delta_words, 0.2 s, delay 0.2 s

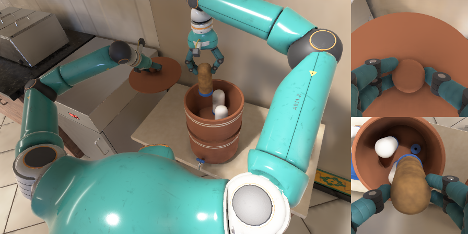R 35 442 589, 1 100 4, -96 0 28, 40, tips 0 -29 145, 12 27 146, -12 30 147. L -171 522 749, 25 75 62, 92 1 -38, 27, tips 0 23 145, 12 -21 145, -12 -22 146. Base. Camera 932, -11 75 66, 99 14 0

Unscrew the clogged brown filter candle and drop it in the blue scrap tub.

R right 62 down 4 near 12 tipaway 8 cw 29 tipleft 3 close 15t500533486i500475491m500472491 L up 6 near 1 tipaway 0 close 15t500470487i500526487m500522491 B500500500
